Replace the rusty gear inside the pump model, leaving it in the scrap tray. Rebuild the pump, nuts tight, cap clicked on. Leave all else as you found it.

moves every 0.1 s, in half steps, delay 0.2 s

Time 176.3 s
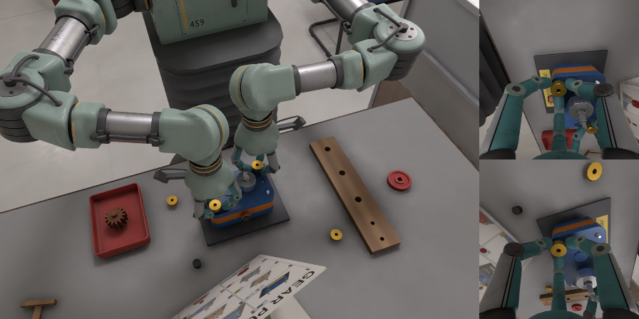C553 R479670346500600500541500591025t500479646i517510646m482510646e410599354 L503670371500600500574500433026t500520646i520489646m483490647e568612396

R500496502500588500500 L500498502500590500500t500493497i489506495m511506494
R501496504500620500500 L500496502500620500500
R501496504500622500500t500508496i488493493m512493493 L501496504500622500500t500496498i493505497m509504496
R499496504500584500500t500503499i496498498m504498498 L503496504500584500500t500498500i497502499m503501499
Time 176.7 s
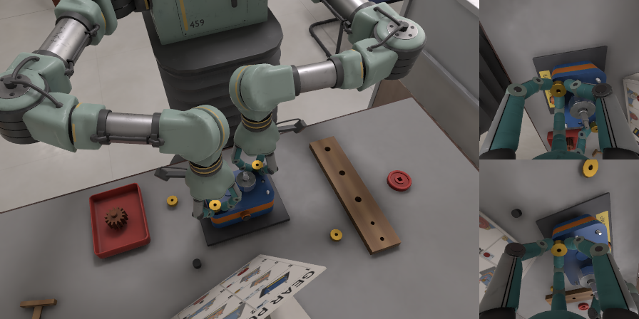C553 R480671346500600500563500578020t500481645i516508645m484508645e410600354 L503671371500600500554500416020t500517645i517490645m484492645e568611396

R499496504500534500500t500499500i501501500m499501500 L502496502498532500500t500501500i501500500m499500500
R501496504498464500500t500499500i501501500m499501500 L502498502498464500500m499499500
R501496504498412500500 L500498502498410500500e503540504
R501496504498380500500 L501498504500380500500
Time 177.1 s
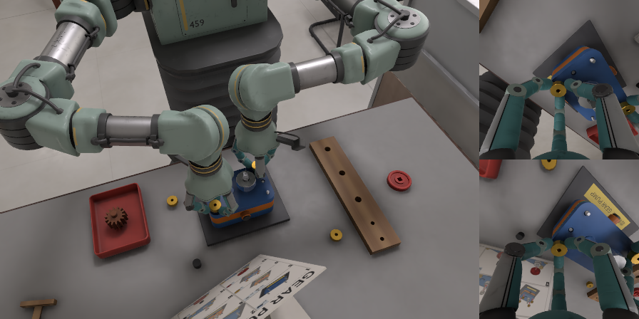C553 R479671346500600500591500542023t500480646i517509646m483509646e410604354 L503670371500600500513500401023t500518645i517489646m482491646e568606395

R500498502500378502500t500502501i501501501m499501501 L501498504500378500500t500503501i502499501m502501500
R500496502500416502500t500501500i497499499m504499499 L500498502500416500500t500498499i495502498m506503497
R500496502500468500500t500507497i490494495m511494495 L500498502500468500500t500492497i488507495m513508494
R501498504500536500500t500513494i483490491m518490490e504502499 L500498502500536500500t500487495i482510491m518510490
